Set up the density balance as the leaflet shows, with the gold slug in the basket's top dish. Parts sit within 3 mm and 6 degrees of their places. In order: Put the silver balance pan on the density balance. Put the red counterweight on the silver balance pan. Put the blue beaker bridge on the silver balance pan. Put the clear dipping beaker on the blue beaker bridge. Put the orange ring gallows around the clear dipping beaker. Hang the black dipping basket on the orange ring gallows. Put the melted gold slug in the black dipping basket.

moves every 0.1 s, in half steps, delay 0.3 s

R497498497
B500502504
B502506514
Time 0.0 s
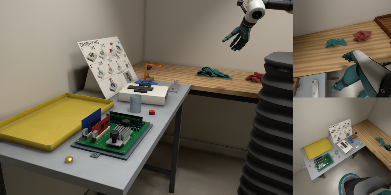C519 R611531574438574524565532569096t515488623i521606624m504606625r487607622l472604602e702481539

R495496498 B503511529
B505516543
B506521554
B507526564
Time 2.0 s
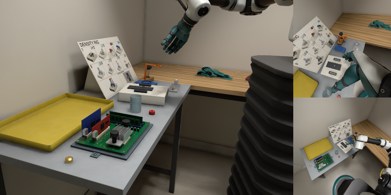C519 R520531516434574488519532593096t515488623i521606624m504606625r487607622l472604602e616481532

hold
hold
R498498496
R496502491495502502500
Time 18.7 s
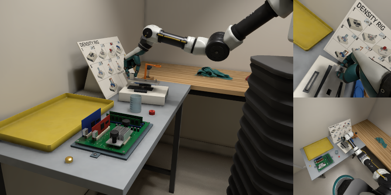C519 R482570533506599492403508522008t516531625i516562625m507546562r490543556l478542551e572525494

R501506497
R502502499
hold
R501496497
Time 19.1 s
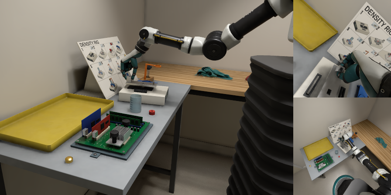C519 R480573532507599492402508518008t516531625i516562625m507546562r490543555l478542551e570525492

R503496497
hold
hold
hold
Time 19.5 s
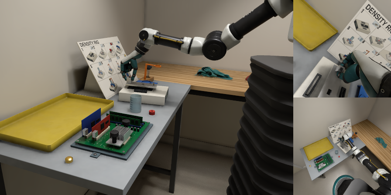C519 R480574532506599492402508518008t516531625i516562625m507546562r490543556l478542551e570525492

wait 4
R504494498
hold
hold
hold
R502494499501500497500
hold
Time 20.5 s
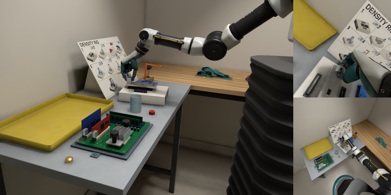C519 R480574532506599492402508518008t516531625i516562625m507546562r490543556l478542551e571525492

R502496499500500496500
hold
R502496499
hold
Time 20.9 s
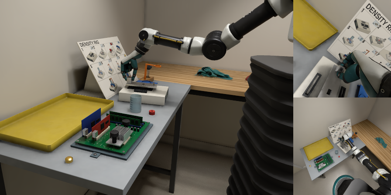C519 R481574532508599493402509518008t516531625i516562625m507546562r490543556l478542551e570524492

hold
hold
hold
hold
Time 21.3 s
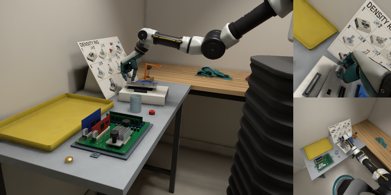C519 R480574532509599492402510518008t516531625i516562625m507546562r490543555l478542551e569524492

hold
R504494498499502498500
hold
hold
R501494497
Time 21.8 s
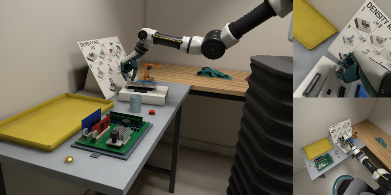C519 R480574532509599492402510519008t516531625i516562625m507546562r490543556l478542551e569524492

hold
hold
R503496497503498501500
R502496495503498503500
hold
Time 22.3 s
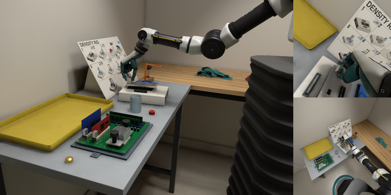C519 R480574532509599492402511519008t516531625i516562625m507546562r490543555l478542551e569524492

R501496497
R501498497
R501500497
R503502497
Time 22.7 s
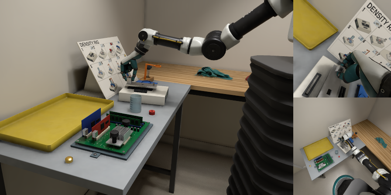C519 R480574532508599494402509519008t516531625i516562625m507546562r490543556l478542551e570525492

R504504498
R504504498t501518494
R503504497
hold
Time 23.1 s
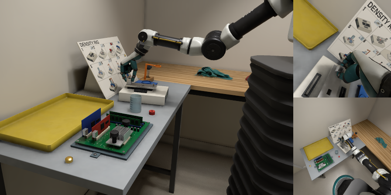C519 R480576532508599494402509519008t516531625i516562625m507546562r490543556l478542551e569525491

hold
hold
R502496499t501514496i501489497
Rt500505499i500496499
